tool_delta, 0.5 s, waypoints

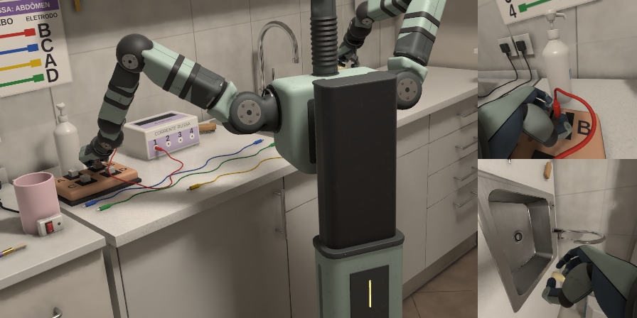R 345 391 1993, 38 81 45, -76 -1 65, 12, tips 14 22 91, 15 57 91, 5 36 62, -9 33 55. L -466 556 1667, 5 75 66, 99 6 -16, 5, tips 18 -28 90, 15 -51 92, 6 -38 53, -9 -36 47. Base. Camera 614, -3 33 94, 100 8 0

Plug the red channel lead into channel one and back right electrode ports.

R508504504504500505501t500499500i500500500m500500500r500500500 L484497436500495505509t497506500i499493500m500502509r501502507 B500500500
